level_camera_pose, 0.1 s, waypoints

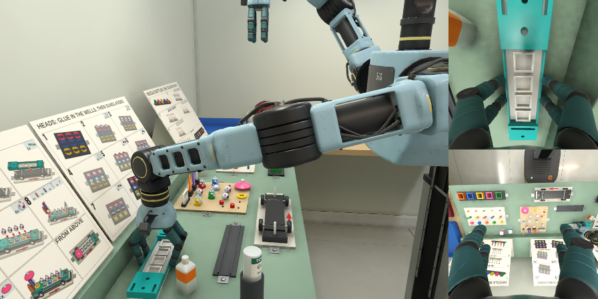R 104 -48 1047, 0 100 0, -16 0 -99, 112, tips 19 -66 131, 19 66 131, -19 66 131, -19 -66 131. L -152 435 641, -1 100 0, -100 -1 9, 53, tips 19 35 131, 19 -34 131, -19 -34 131, -19 35 131. Base. Camera 450, 0 28 96, 100 1 0
R526488512500600500484500401112t500500500i500500500m500500500r500500500 L462609410499600500400499509053t500500500i500500500m500500500r500500500 B500500500

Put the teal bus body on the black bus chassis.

R526488512500600500484500401092t500512500i500488500m500488500r500512500 L462606410500600500401500510038t500493499i500514497m500513498r500487498 B500499500
